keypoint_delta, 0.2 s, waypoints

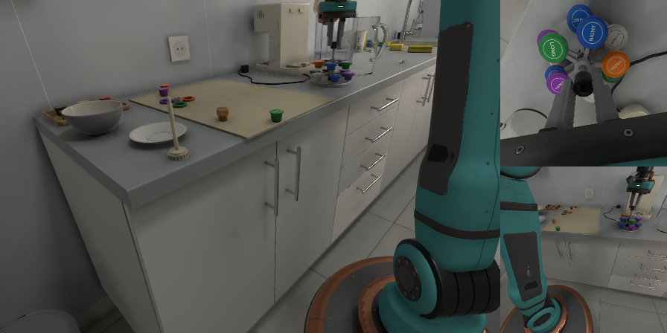R 287 94 1065, 0 100 0, -99 0 -12, 21. Camera 1085, -1 47 88, 100 3 0

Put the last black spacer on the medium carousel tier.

R500524500496500500505500501
